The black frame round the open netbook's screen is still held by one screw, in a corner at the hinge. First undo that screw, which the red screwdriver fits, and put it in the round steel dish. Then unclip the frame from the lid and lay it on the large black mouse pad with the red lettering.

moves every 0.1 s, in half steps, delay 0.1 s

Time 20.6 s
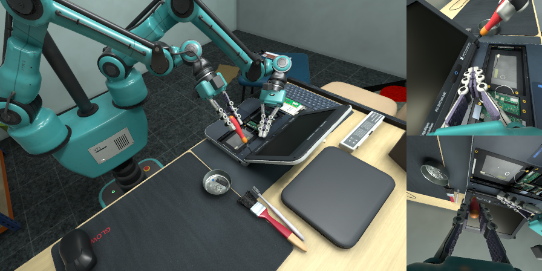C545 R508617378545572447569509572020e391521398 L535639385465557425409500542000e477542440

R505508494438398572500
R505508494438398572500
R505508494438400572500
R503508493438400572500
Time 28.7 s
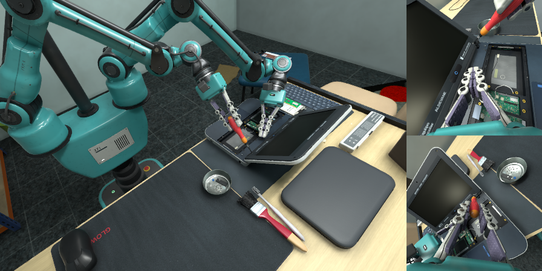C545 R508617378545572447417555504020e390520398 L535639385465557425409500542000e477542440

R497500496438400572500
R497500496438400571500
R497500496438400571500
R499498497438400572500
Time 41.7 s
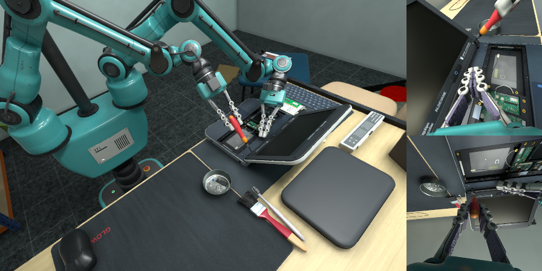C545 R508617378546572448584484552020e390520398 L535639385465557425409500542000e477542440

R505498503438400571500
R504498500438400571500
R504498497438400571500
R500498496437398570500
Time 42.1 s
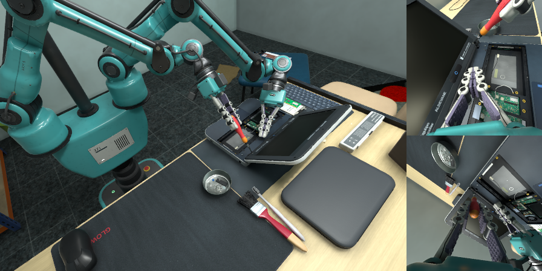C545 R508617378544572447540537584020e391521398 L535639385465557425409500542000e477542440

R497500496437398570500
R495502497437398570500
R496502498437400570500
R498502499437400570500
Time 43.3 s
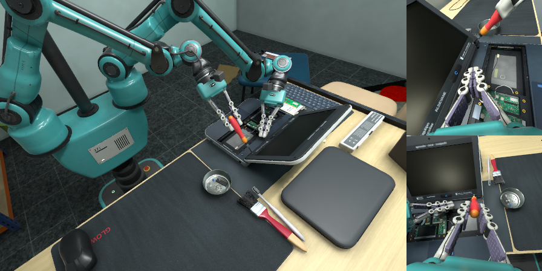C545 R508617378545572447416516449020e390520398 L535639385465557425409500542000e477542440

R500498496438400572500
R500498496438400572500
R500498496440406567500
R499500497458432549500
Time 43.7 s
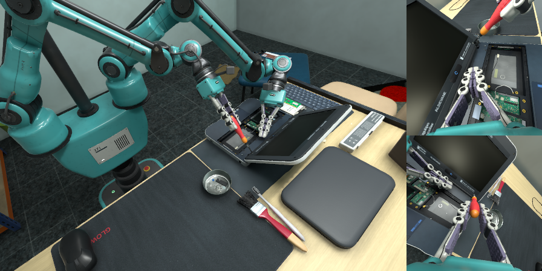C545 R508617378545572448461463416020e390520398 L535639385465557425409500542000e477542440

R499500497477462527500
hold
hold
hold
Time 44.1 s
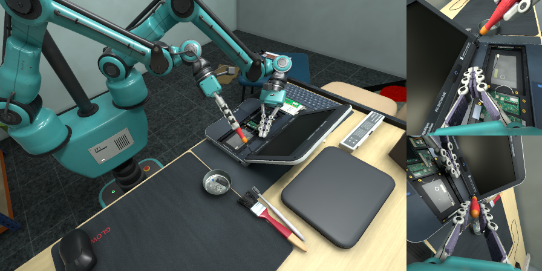C545 R508617378545572448496443418020e390520398 L535639385465557425409500542000e477542440

hold
R496496500
R495492502504506495500
R494492504522532477500
R494492504542564453500
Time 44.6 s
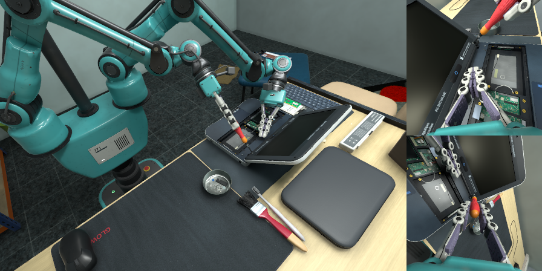C545 R508617378545572448496443418020e390520398 L535639385465557425409500542000e477542440

R494494504556590436500
R496496503562600428500
R496496503565604427500
R496496503566604425500
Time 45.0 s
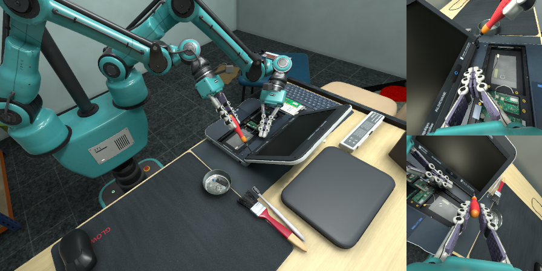C545 R507616378545572448446475419020e389519398 L535639385465557425409500542000e477542440

R496494503566604425500
R498494504566604425500
R499494502566604425500
R499496502568604426500
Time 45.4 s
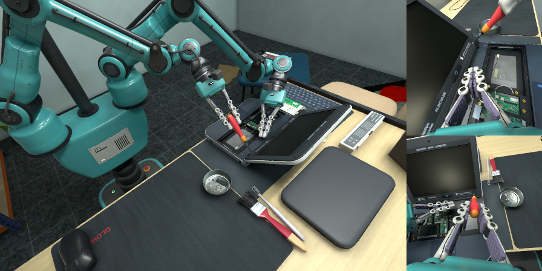C545 R507616379545572448411531465020e389519398 L535639385465557425409500542000e477542440

R499496502568604426500
R500494500568604426500
R498494499566606425500
R498494499566606425500
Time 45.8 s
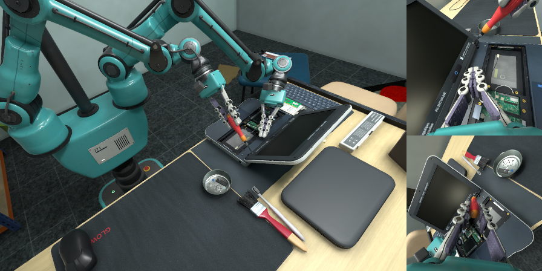C545 R507616379545572448433566534020e389519398 L535639385465557425409500542000e477542440

R498494499566606425500
R500494500566604425500
R499494497566604425500
R499496497566604425500
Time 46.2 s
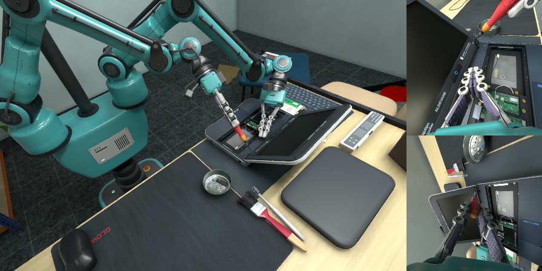C545 R507615379545572448499559581020e389519398 L535639385465557425409500542000e477542440

R497496496567604423500
R496496498569604424500
R496494498568604426500
R496496498568606426500
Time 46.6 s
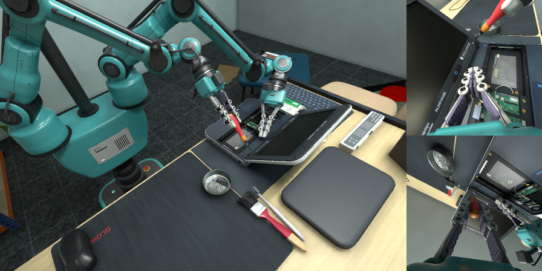C545 R507615379546572448565513575020e389519398 L535639385465557425409500542000e477542440

R496496498566606425500
R496496498562600428500
R496496498546572449500
hold
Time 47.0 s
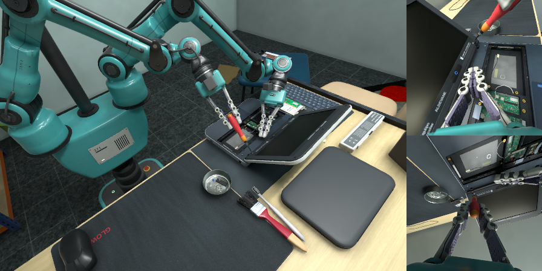C545 R507615378545572448589459520020e389519398 L535639385465557425409500542000e477542440

hold
R498496499502504496500
hold
hold
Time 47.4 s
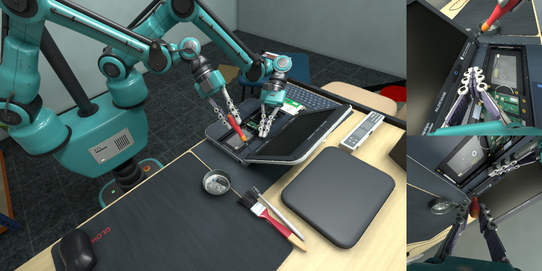C545 R507615378545573448585447500020e388519398 L535639385465557425409500542000e477542440

hold
R503506499
R506512496
R508510497496494505500
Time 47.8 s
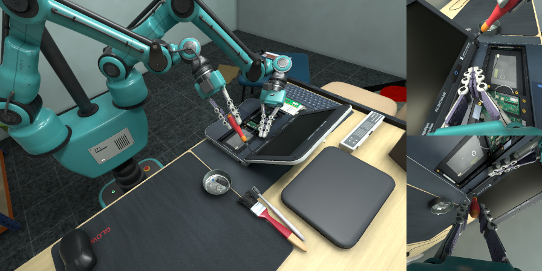C545 R507616378545572448585447500020e389519398 L535639385465557425409500542000e477542440

R505504498491486509500
R503500499489480515500
R502498496488476516500
R501498494486476516500
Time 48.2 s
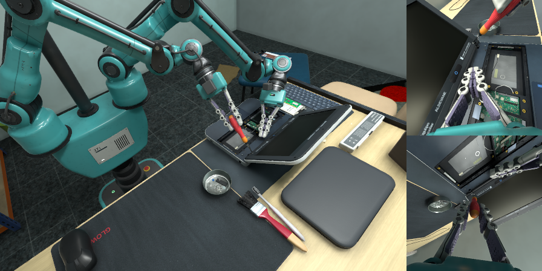C545 R508616378545572447587452509020e390520398 L535639385465557425409500542000e477542440

R498500495484472519500
R497502496470452532500
R496504498455430550500
R499504502444412562500
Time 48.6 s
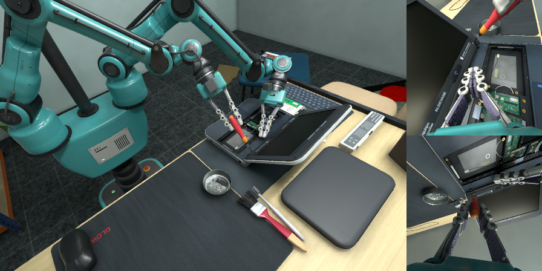C545 R508616378546572448589467532020e390520397 L535639385465557425409500542000e477542440

R501504503439406569500
R503502504438402572500
R505500503438400572500
R504500500438400572500
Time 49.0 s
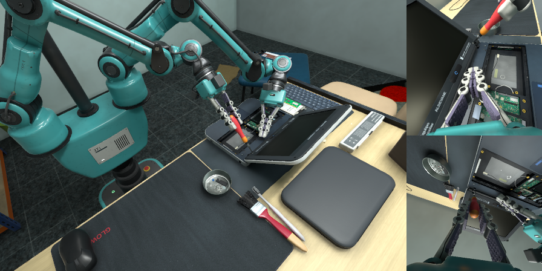C545 R508617378545572447562518577020e390520398 L535639385465557425409500542000e477542440

R502500496438400572500
R500500496438400571500
R496502494438400571500
R495502496437400570500
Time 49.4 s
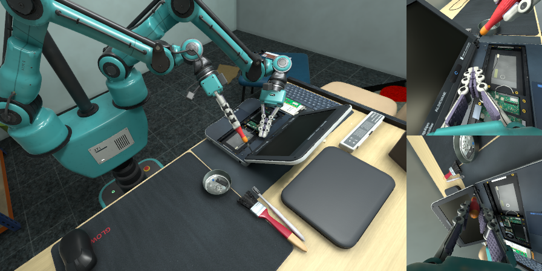C545 R508617379545572448498559580020e390520398 L535639385465557425409500542000e477542440

R495504497436400572500
R496504498436400572500
R499502497436400572500
R499502497436400572500
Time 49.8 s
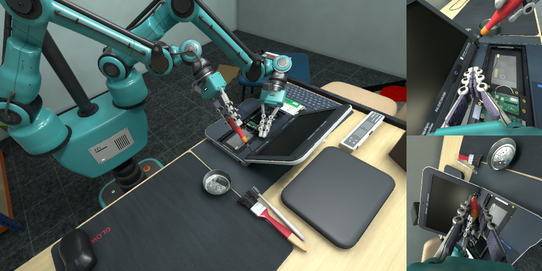C545 R508617379546572448435567536020e390520398 L535639385465557425409500542000e477542440

R500500496436400572500
R500500496436400572500
R500500496437400570500
R501500494437400570500
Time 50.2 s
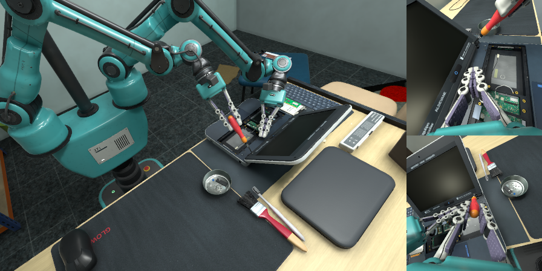C545 R508617379545572448411535471020e390520398 L535639385465557425409500542000e477542440

R501500494437400570500
R501500494437400570500
R501500494437398570500
R501498494437398570500
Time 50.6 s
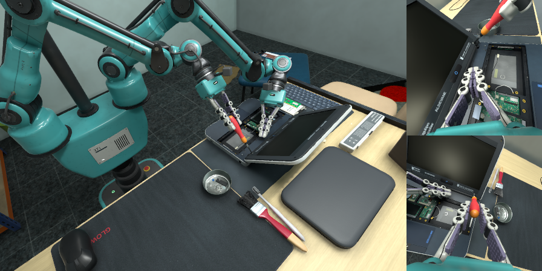C545 R507617378545572447438482423020e390520398 L535639385465557425409500542000e477542440

R503498495440404567500
R502500496458430549500
R502500496
hold
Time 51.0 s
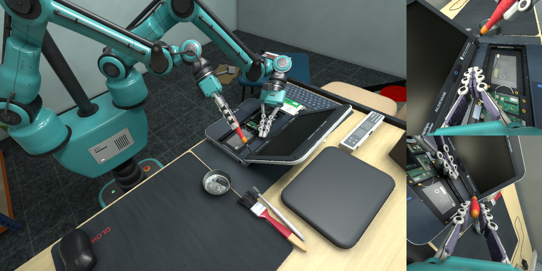C545 R507617378545572448491445417020e390520398 L535639385465557425409500542000e477542440

hold
hold
hold
R498496499
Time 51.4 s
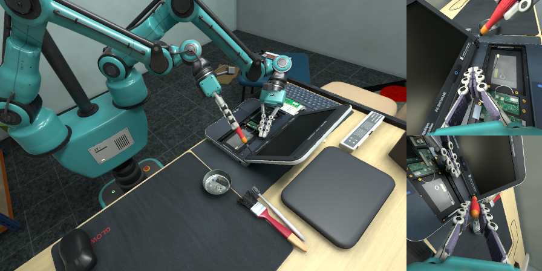C545 R507617378545572448496443418020e390520398 L535639385465557425409500542000e477542440

R496494503503504495500
R496494505521532474500
R494494504542564453500
R494494504556588436500
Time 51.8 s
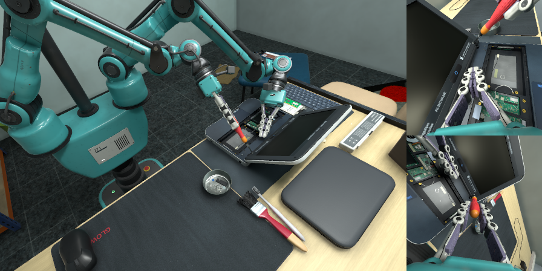C545 R507616378546572448484449415020e389520398 L535639385465557425409500542000e477542440

R496494503563600430500
R496496503565604427500
R496496503566604425500
R496496503566604425500
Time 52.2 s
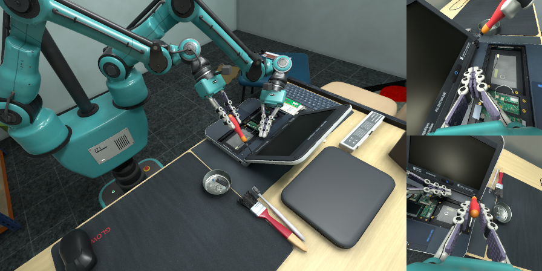C545 R507616379545572448427496432020e389519398 L535639385465557425409500542000e477542440

R499494502566604425500
R499494502568604426500
R499496502568606426500
R499496502566606425500
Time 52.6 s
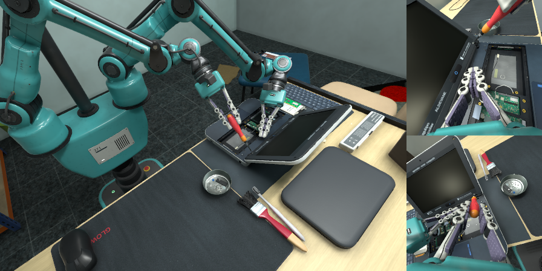C545 R507616379545572448413548491020e389519398 L535639385465557425409500542000e477542440

R499494502566606425500
R499494502566604425500
R498494499566604425500
R498494499566604425500
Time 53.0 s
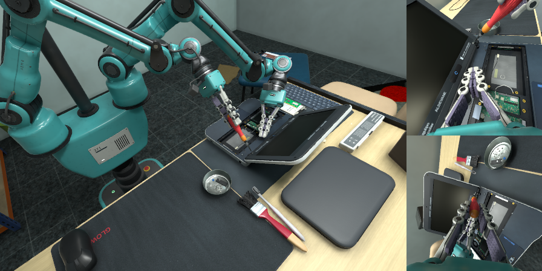C545 R507616379545572448455569557020e389519398 L535639385465557425409500542000e477542440

R499494497566604425500
R499494497568604426500
R499494497569604424500
R496496498569606424500
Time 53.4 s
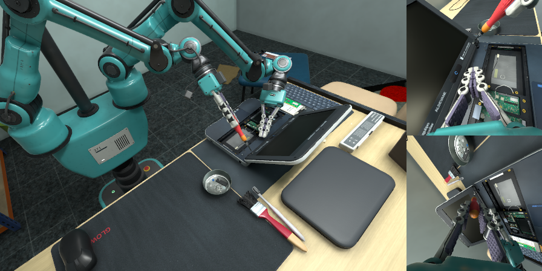C545 R507615379545572448527545585020e389519398 L535639385465557425409500542000e477542440

R496496498566606425500
R496496498566606425500
R497496496566604425500
R497496496566604425500
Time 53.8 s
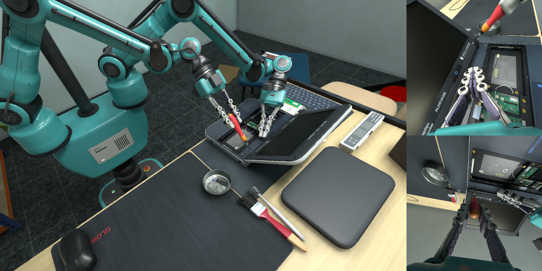C545 R507615379545572448581491558020e389519398 L535639385465557425409500542000e477542440

R495496497564598428500
R496496498546572449500
hold
R498496499510516489500
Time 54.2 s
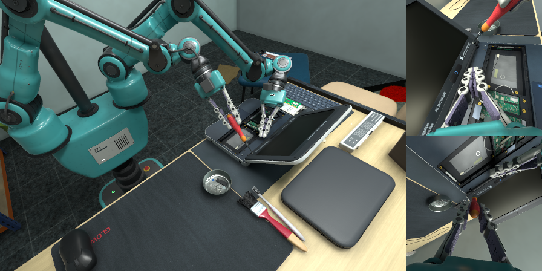C545 R507615378545572448586449504020e388519398 L535639385465557425409500542000e477542440

hold
hold
hold
R503504499
R506512496
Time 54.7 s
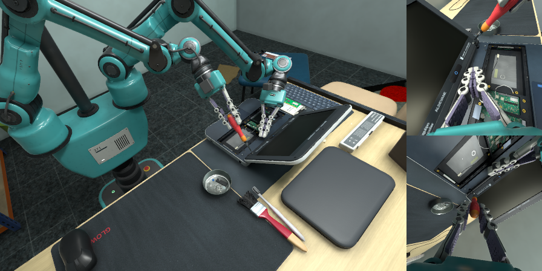C545 R507615378545572448585447499020e388519398 L535639385465557425409500542000e477542440

R508510497496492505500
R504504500490486511500
R503500499487480514500
R504498497486476516500
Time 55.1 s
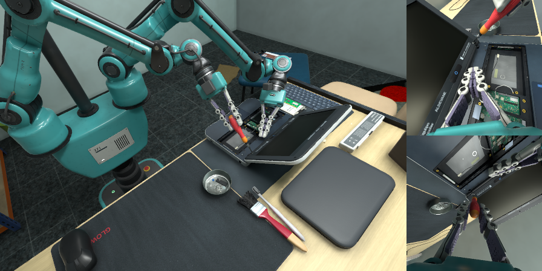C545 R508616378545572447586449503020e390520398 L535639385465557425409500542000e477542440

R501498494486476516500
R499500493484472519500
R497502496470452532500
R496504498455428550500
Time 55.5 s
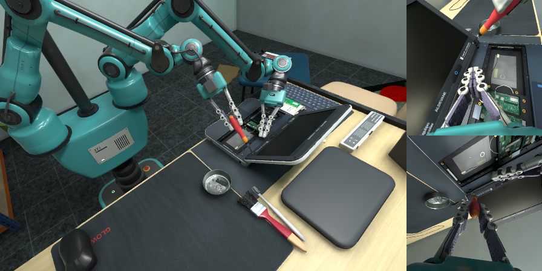C545 R508616378545572448589458519020e390520398 L535639385465557425409500542000e477542440

R499506502444412562500
R501504503439404569500
R504502502438402572500
R506500501438400572500
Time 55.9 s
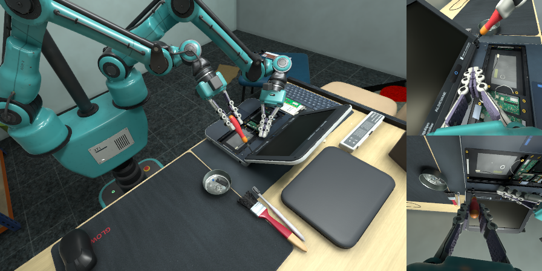C545 R508617378546572448577497563020e390520398 L535639385465557425409500542000e477542440

R505500498438400572500
R502500496436400572500
R500500496437400570500
R498502495437400570500
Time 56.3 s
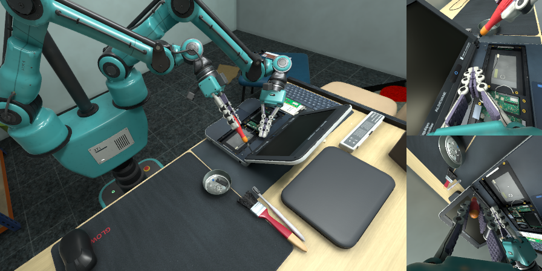C545 R509617379545573448524547585020e390520398 L535639385465557425409500542000e477542440

R496502494437400570500
R495504496437398570500
R497504496437400570500
R499502497436400572500
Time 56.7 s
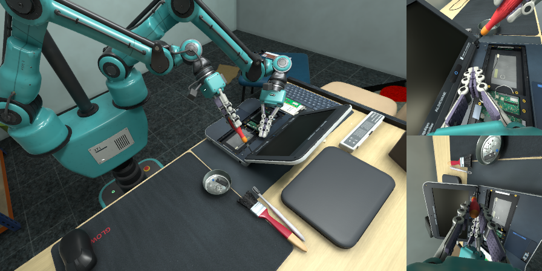C545 R508617379545573448456569558020e390520398 L535639385465557425409500542000e477542440

R501502498436400572500
R502500496436400572500
R500500496437398570500
R500500496437398570500
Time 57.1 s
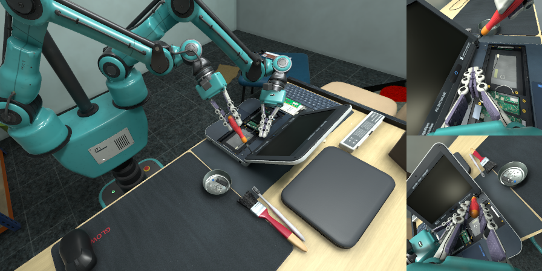C545 R508617379545572447414551496020e390520398 L535639385465557425409500542000e477542440

R500500496437398570500
R500500496437400570500
R500500496437400570500
R503500495438398571500
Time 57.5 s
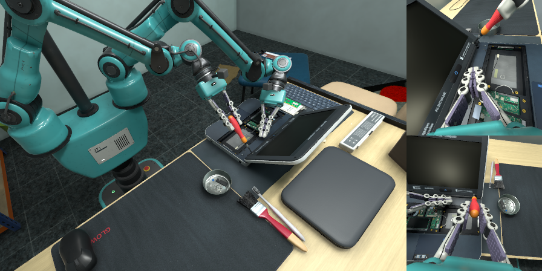C545 R507617378545572447422502437020e390520398 L535639385465557425409500542000e477542440

R503500495438398571500
R503500495440404567500
R502500496458430549500
hold
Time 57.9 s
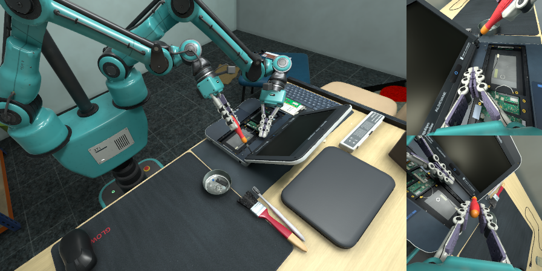C545 R507617378545572447476453415020e390520398 L535639385465557425409500542000e477542440

hold
R502502496496494503500
hold
hold
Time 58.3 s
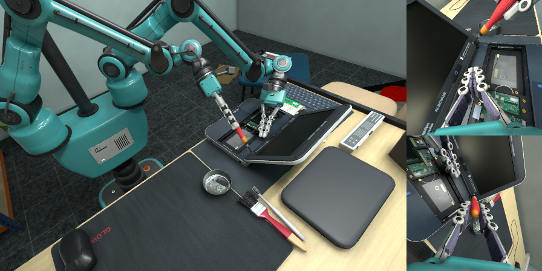C545 R508617378545572448496443418020e390520398 L535639385465557425409500542000e477542440

hold
R497496501
R495492502504504495500
R494492504523532475500
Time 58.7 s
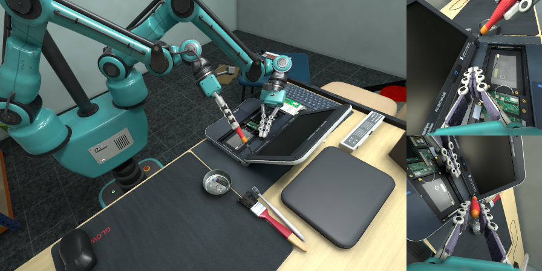C545 R508617378545572447496443418020e390520398 L535639385465557425409500542000e477542440

R494492504542564451500
R494494504556590436500
R496496505562600428500
R496496503565604427500
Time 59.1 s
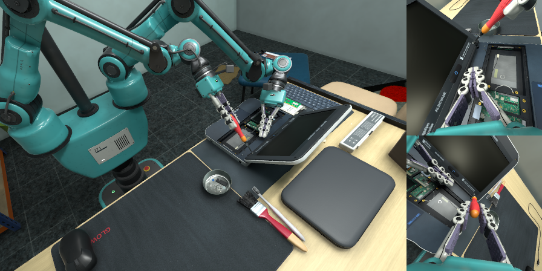C545 R507616379545572448454469417020e389519398 L535639385465557425409500542000e477542440

R496496503566604425500
R498496504568604426500
R498496504566604425500
R499494502566604425500
